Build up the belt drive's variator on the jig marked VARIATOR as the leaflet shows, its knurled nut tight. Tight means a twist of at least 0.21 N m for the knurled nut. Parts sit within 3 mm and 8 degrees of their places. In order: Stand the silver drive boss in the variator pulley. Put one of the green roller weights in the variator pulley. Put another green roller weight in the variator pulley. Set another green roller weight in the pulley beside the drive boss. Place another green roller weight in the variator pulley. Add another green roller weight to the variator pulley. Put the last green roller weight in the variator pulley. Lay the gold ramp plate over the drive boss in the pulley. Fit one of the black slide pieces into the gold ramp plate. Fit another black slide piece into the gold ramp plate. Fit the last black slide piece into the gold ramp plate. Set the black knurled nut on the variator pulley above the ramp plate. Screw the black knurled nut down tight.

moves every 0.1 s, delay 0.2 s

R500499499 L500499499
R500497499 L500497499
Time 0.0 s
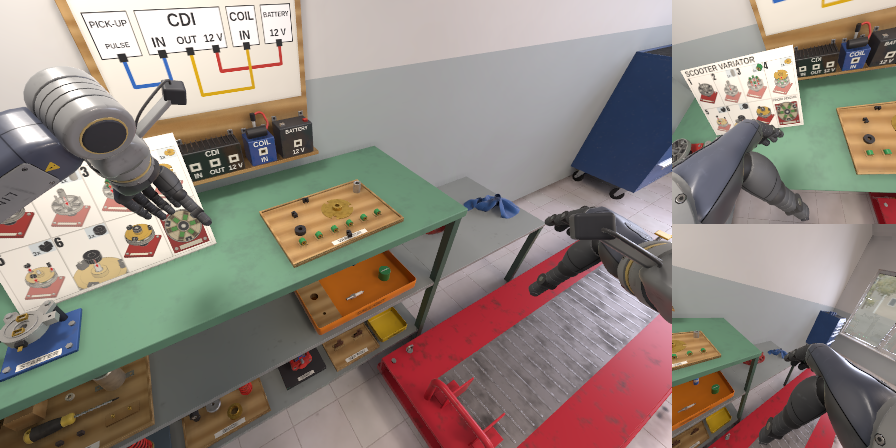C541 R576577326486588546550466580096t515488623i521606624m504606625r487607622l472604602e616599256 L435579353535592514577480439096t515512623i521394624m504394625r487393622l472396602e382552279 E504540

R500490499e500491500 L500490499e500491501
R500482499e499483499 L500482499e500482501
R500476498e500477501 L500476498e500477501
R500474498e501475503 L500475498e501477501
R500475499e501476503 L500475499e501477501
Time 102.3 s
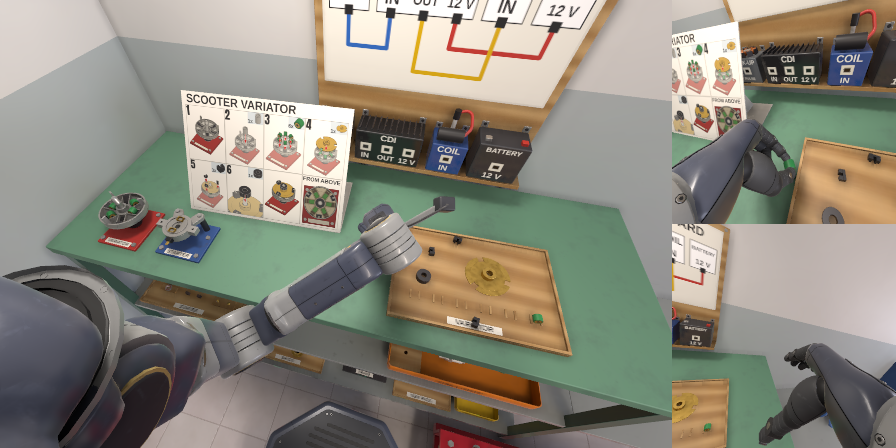C552 R621572274500587549569464563096t515488623i521606624m504606625r487607622l472604602e602609203 L530631348540590517540500408002t515466624i516443625m507455563r490458556l478459551e458627290 E518552

L453493520498487503500
L453493519498487503500
L452494518498488503500e490498504
L451494517498488503500e489497505
L451494516498487503500e491497505
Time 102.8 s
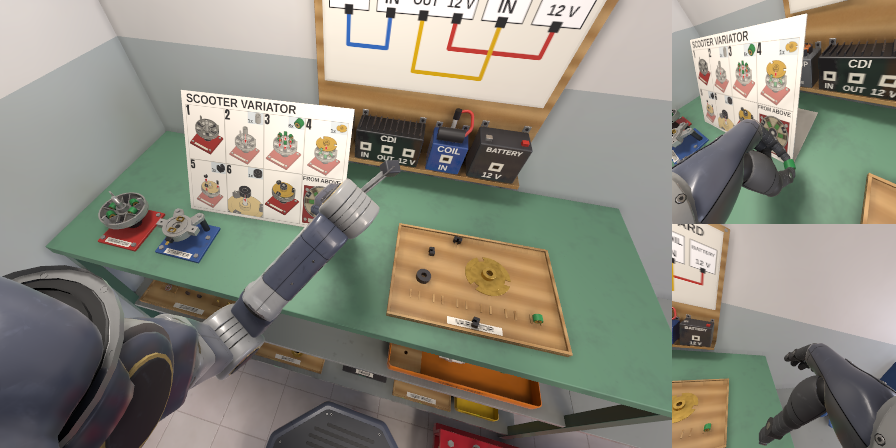C552 R621572274500587549569464563096t515488623i521606624m504606625r487607622l472604602e603609203 L504628360530593522561499421002t515466624i516443625m507455563r490458556l478459551e454627290 E518552

L451495515498487503500e492497506
L450495514498487502500
L450495513498487502500
L450495512497488502500
L450495511497488502500
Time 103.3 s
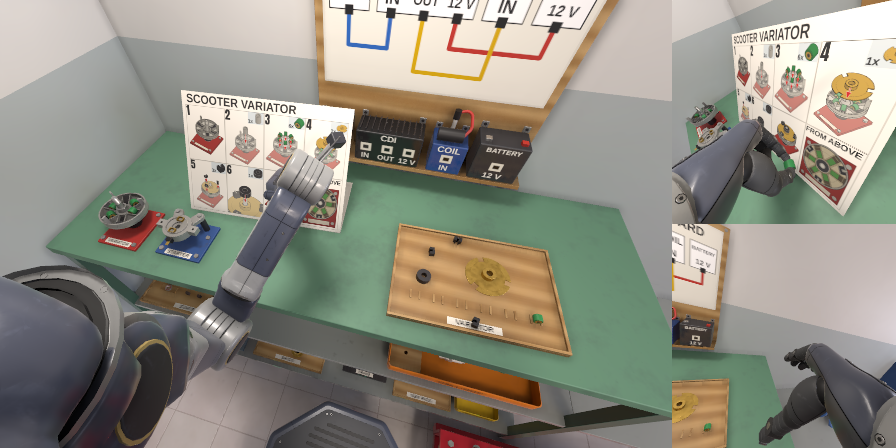C552 R621572274500587549569464563096t515488623i521606624m504606625r487607622l472604602e602609203 L476625369520595524578500438002t515466624i516443625m507455563r490458556l478459551e449626293 E518552

L450496510497487502500
L450496509497487502500e487493510
L449496508497488502500e485492510
L449496507497488502500
L449497506497487501500
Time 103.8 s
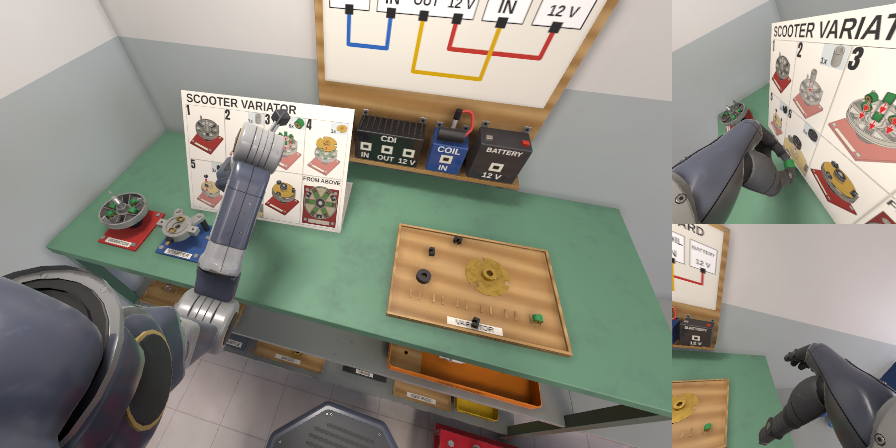C552 R621572274500587549569464563096t515488623i521606624m504606625r487607622l472604602e603609203 L448623375511597522591499459002t515466624i516443625m507455563r490458556l478459551e444622297 E518552

L449497505497487501500
L448497505497487501500
L448498504497488501500
L448499502497488501500e483488509
L449499502497487501500e482486509
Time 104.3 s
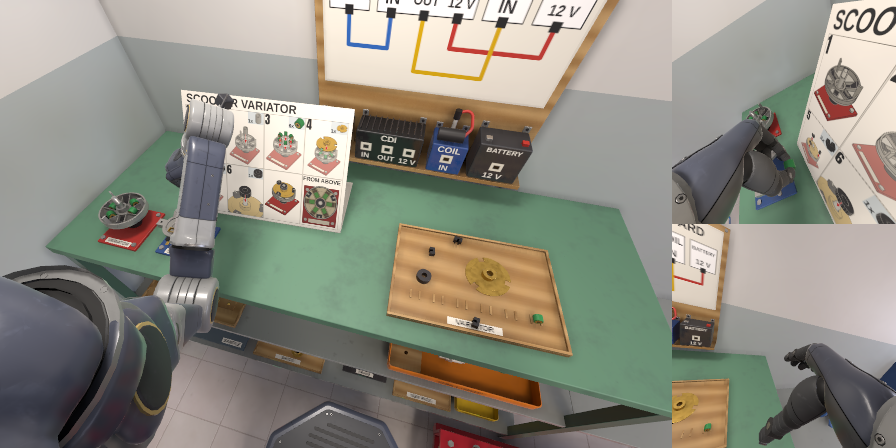C552 R621572274500587549569464563096t515488623i521606624m504606625r487607622l472604602e603609203 L420621379504598517598499482002t515466624i516443625m507455563r490458556l478459551e437617303 E518552

L449499501497487501500
L448501501497488501500
L448503500497488500500
L449504499498487500500
L452507499498488500500
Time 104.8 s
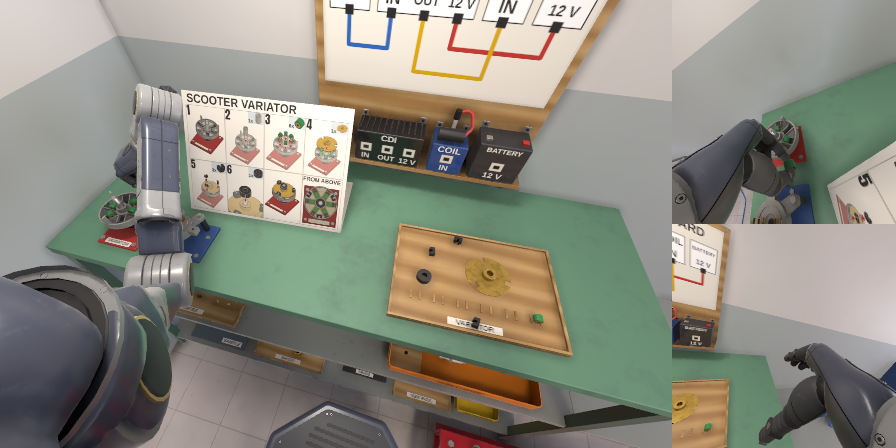C552 R621572274500587549569464563096t515488623i521606624m504606625r487607622l472604602e603609203 L391622380500599511600500506002t515466624i516443625m507455563r490458556l478459551e428609308 E518552

L456510499497489500500
L470511499498492500500
L485511499500495501500
L495507499500497501500
L499501499
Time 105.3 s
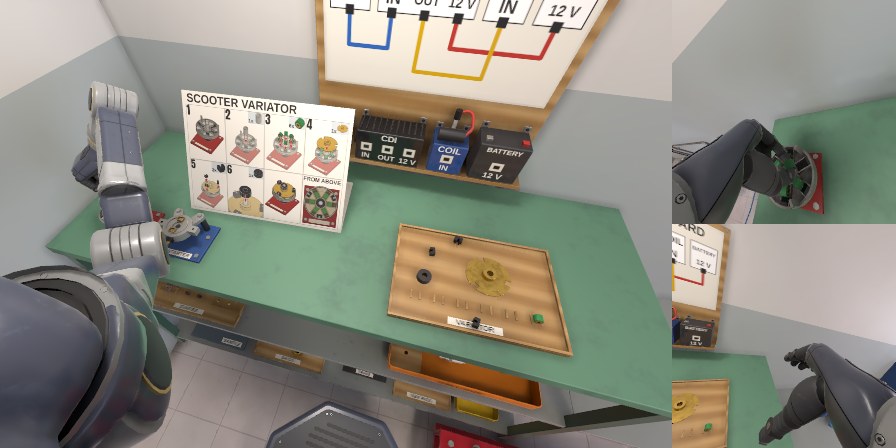C552 R621572274500587549568464563096t515488623i521606624m504606625r487607622l472604602e603609202 L366626380499600505596499527002t515466624i516443625m507455563r490458556l478459551e420598314 E518552

hold
hold
hold
hold
L502499499
hold
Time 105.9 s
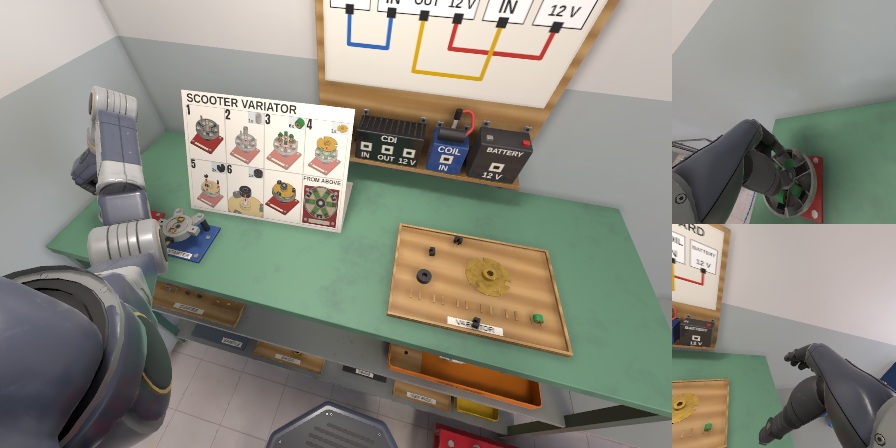C552 R621572274500587549569464563096t515488623i521606624m504606625r487607622l472604602e603609202 L365628380498600505596500529002t515466624i516443625m507455563r490458556l478459551e420597314 E518552

hold
hold
L500502499
L500504499
L500507499500501500500t503486496r500499499
L500510499
